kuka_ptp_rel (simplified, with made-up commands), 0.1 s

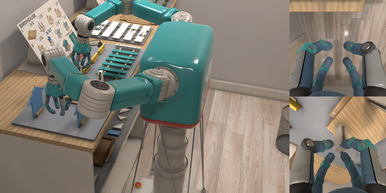R joints 92 41 -77 95 90 -79 -14, 490 -85 133, 12 9 -99, 5 99 10, 23, tips 0 -19 122, 18 0 121, 0 17 122, -18 0 121. L joints 100 93 -86 119 -70 87 -90, 379 366 215, 0 0 -100, -71 -70 0, 32, tips 0 23 123, 22 0 123, 0 -22 123, -23 0 123. Torso joints 391. Base. Camera -193 1414 1083, 19 -80 -57, -97 -26 4

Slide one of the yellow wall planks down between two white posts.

R: PTP_REL {A1 0.39, A2 0.93, A3 -0.55, A4 -0.44, A5 1.25, A6 -0.05, A7 5.55}
R: GRIP(30.3)
L: GRIP(32.3)
